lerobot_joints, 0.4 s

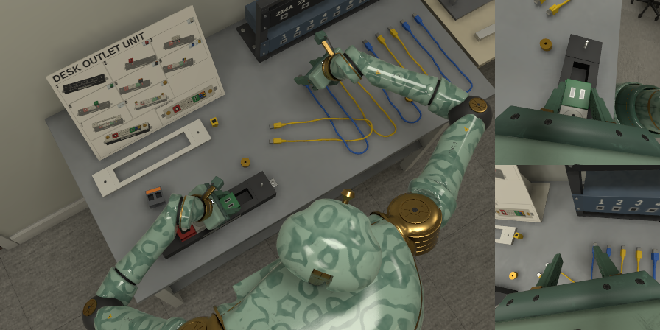R joints 79 67 -74 105 -128 65 3, 579 -332 161, 54 19 -82, 33 -94 0, 59. L joints 53 38 -69 116 -132 71 -42, 392 22 52, 1 -61 -79, -100 -1 -1, 44. Torso joints 289. Base. Camera 34 164 1430, 29 -16 -94, -50 -86 -1
{"right_j1.pos": 78.6, "right_j2.pos": 67.4, "right_j3.pos": -74.3, "right_j4.pos": 104.9, "right_j5.pos": -128.2, "right_j6.pos": 65.1, "right_j7.pos": 3.3, "right_grip.pos": 53, "left_j1.pos": 53.1, "left_j2.pos": 37.9, "left_j3.pos": -69.2, "left_j4.pos": 116.4, "left_j5.pos": -132.3, "left_j6.pos": 71.1, "left_j7.pos": -42.4, "left_grip.pos": 40, "t1.pos": 288.7, "forward.pos": 0.0, "left.pos": 0.0, "turn_left.pos": 0.0}

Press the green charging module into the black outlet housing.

{"right_j1.pos": 79.7, "right_j2.pos": 61.3, "right_j3.pos": -74.7, "right_j4.pos": 104.3, "right_j5.pos": -128.8, "right_j6.pos": 66.9, "right_j7.pos": 1.0, "right_grip.pos": 53, "left_j1.pos": 53.8, "left_j2.pos": 37.7, "left_j3.pos": -69.4, "left_j4.pos": 116.3, "left_j5.pos": -132.4, "left_j6.pos": 72.0, "left_j7.pos": -42.2, "left_grip.pos": 54, "t1.pos": 288.7, "forward.pos": 0.0, "left.pos": -0.1, "turn_left.pos": 0.0}
